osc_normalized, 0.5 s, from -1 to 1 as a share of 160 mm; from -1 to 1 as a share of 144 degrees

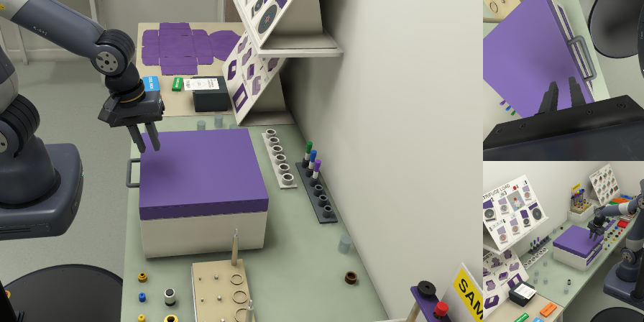R 359 -51 212, 23 0 -97, -96 17 -22, 23. Base. Camera 400 -862 792, 16 78 -61, 99 -16 6

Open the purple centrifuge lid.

[-0.331, -0.056, -0.239, -0.012, -0.012, 0.058, 0.59, 0.000, 0.000, 0.000]
